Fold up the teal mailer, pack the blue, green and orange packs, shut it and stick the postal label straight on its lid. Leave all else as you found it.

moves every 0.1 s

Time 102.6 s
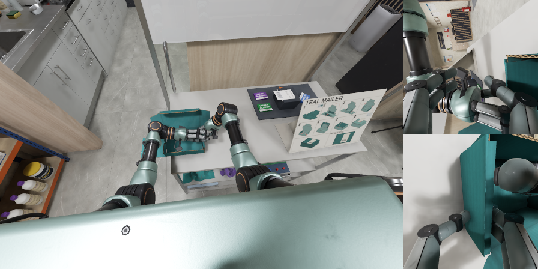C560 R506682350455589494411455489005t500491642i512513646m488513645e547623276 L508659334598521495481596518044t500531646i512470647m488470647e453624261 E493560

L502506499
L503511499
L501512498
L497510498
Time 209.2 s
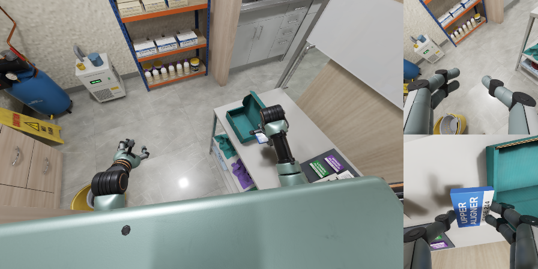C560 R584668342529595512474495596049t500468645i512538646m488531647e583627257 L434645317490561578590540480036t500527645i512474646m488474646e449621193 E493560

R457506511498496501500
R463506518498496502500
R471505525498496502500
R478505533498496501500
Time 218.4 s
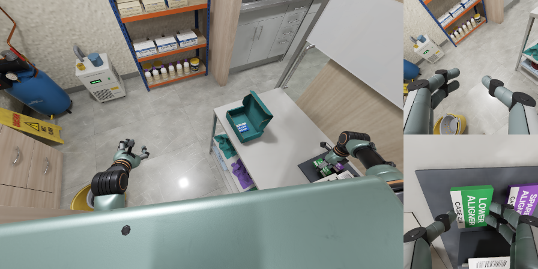C560 R664691309511598482591497541048t500469645i512537647m488531646e626597255 L433645317490561578590540480036t500527645i512474646m488474646e448621193 E493560

R493466496505501487500t500518495i500485497m500487497
R488468497507500485500t500517496i500486498m500488498
R483471500507499484500t500516496
R473479505503493490500t500515496i500486498m500489498
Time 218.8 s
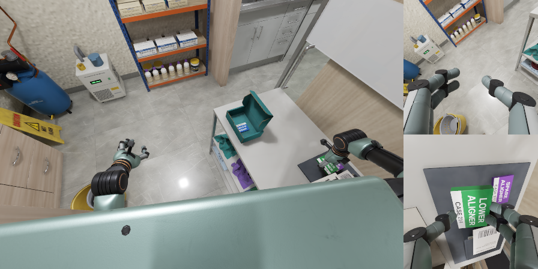C560 R659676309535594492587472541049t500469645i512538647m488531646e637579248 L433645317490561578590540480036t500527645i512474646m488474646e448621194 E493560

R463486510499487497500
R457493514496483501500t500514497i500486498
R454497515496482502500i500487498
R453498515496483502500m500490498
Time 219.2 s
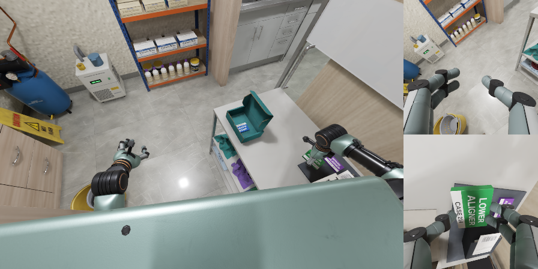C560 R641674315535593496574475563049t500468645i512538647m488531646e635585246 L433645317490561578590540480036t500527645i512474646m488474646e449621193 E493560

R451498516496482501500
R452499516496482501500
R452499516497483501500
R451499516497483501500
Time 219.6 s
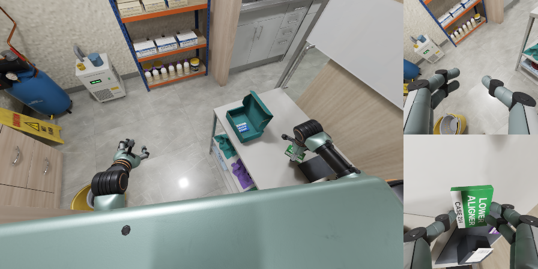C560 R623674321534594500558479579049t500468645i512538647m488531646e621605245 L434645317490561578590540480036t500527645i512474646m488474646e449621193 E493560

R452499516496482501500
R452498516496482501500
R452498516496482500500
R452499516497482500500
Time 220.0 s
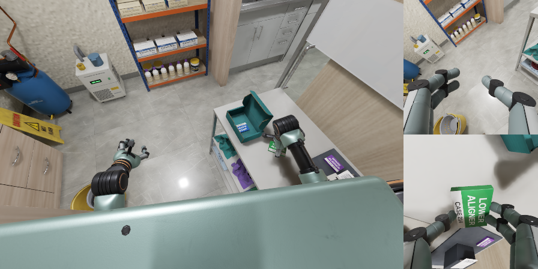C560 R600673329533594504532486594049t500468645i512538647m488531646e600621249 L434645317490561578590540480036t500527645i512474646m488474646e449621193 E493560

R453499516497482501500
R453499516496483501500
R454499516496483501500
R458499519496482501500
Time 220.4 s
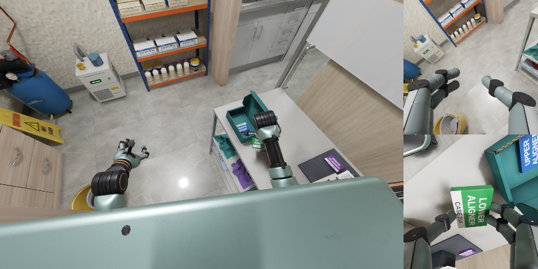C560 R580673336530595506507492599049t500468645i512538647m488531646e577629254 L434645317490561578590540480036t500527645i512474646m488474646e449621193 E493560

R464499524497482501500
R470499530497484501500
R477499535497486501500
R484499541498487501500
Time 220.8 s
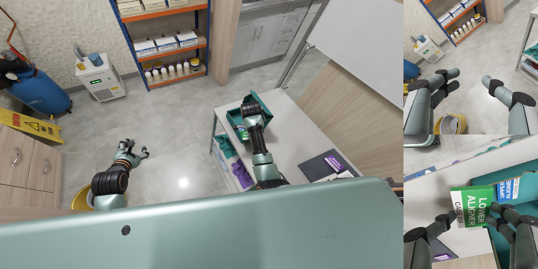C560 R568673351527596508483497599049t500468645i512538647m488531646e563628266 L434645317490561578590540480036t500527645i512474646m488474646e449621193 E493560

R489499545498487501500
R492499546498488501500
R494500545498488501500
R502511535498491503500
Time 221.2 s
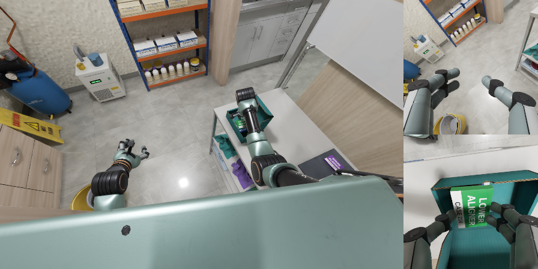C560 R565674368525596509468500595049t500468645i512538647m488532646e560621284 L434645317490561578590540480036t500527645i512474646m488474646e449621193 E493560

R510523524498495505500
R511536511499498505500
R507542503
R502535499
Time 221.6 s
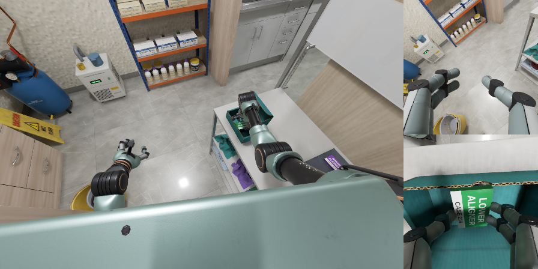C560 R568690375519598507463501593049t500468645i512538647m488532646e562615293 L434645317490561578590540480036t500527645i512474646m488474646e449621193 E493560

R499520498t500511497i500490498m500491498
R499509498t500504499i500496499m500497499
Rt500499500i500501500m500501500
Rt500498500i500502500m500502500
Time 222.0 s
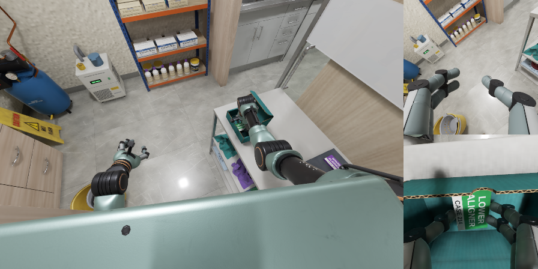C560 R568693376519598508463499593051t500467645i512538646m488532646e563614295 L434645317490561578590540480036t500527645i512474646m488474646e449621193 E493560

Rt500497500i500504500m500504501
Rt500496500i500504500m500505501
Rt500493500i500506500m500509501
Ri500505500m500509501
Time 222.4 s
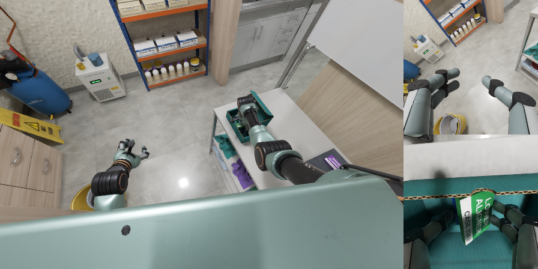C560 R568694375519598508463499593063t500461645i512545647m488539646e562614294 L434645317490561578590540480036t500527645i512474646m488474646e449621193 E493560

Ri500504500m500508500
Ri500501500
Ri500499500m500501500
Rm500497500
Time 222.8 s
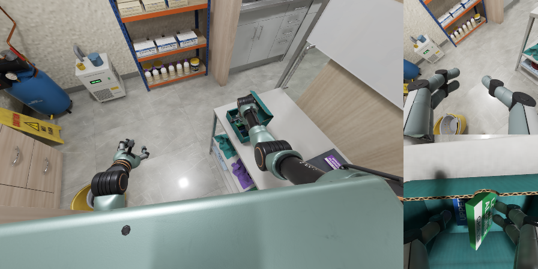C560 R568694375519598508463500593070t500459645i512547647m488544646e562614294 L434645317490561578590540480036t500527645i512474646m488474646e449621193 E493560

Ri500498500
hold
hold
hold
